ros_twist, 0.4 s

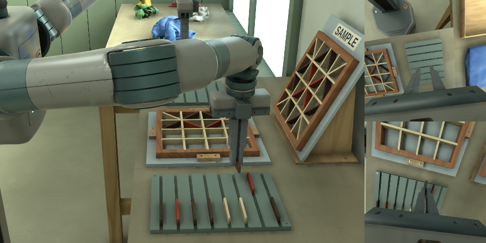R 627 -187 52, 0 0 -100, 100 9 0, 5. L 530 371 156, 0 0 -100, 0 100 0, 30. Camera 455 -1127 602, 4 90 -43, 100 -4 0

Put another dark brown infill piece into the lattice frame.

right_twist: {linear: {x: 0.031, y: 0.222, z: 0.008}, angular: {x: 0.00, y: -0.01, z: 0.59}}
right_gripper: {position: 0.000}
left_twist: {linear: {x: 0.000, y: 0.001, z: -0.001}, angular: {x: 0.00, y: 0.00, z: 0.00}}
left_gripper: {position: 0.030}
